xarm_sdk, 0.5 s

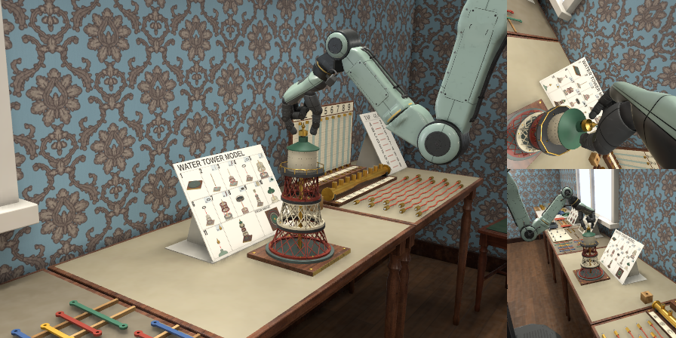R 551 -19 1132, 4 -33 -94, 97 24 -4, 20, tips 20 28 149, 20 84 150, 8 52 88, -13 48 79. Base. Camera -192 1256 1348, 57 -79 -22, -81 -58 1
arm.set_servo_cartesian([550.5, -19.2, 1132.3, -177.4, 19.5, 104.6])
arm.set_gripper_position(151)
arm.move_thumb(19.6, 28.4, 148.7)
arm.move_index(20.0, 84.1, 150.3)
arm.move_middle(8.0, 51.8, 88.1)
arm.move_ring(-13.2, 48.2, 79.0)
base.move(0.0, 0.0, 0.0)

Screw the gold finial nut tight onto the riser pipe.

arm.set_servo_cartesian([551.2, -20.5, 1130.2, -179.0, 7.4, 104.3])
arm.move_thumb(19.8, 28.4, 148.7)
arm.move_index(20.0, 83.5, 150.3)
arm.move_middle(8.0, 52.1, 89.4)
arm.move_ring(-13.2, 48.2, 79.9)
base.move(-0.1, 0.0, 0.0)
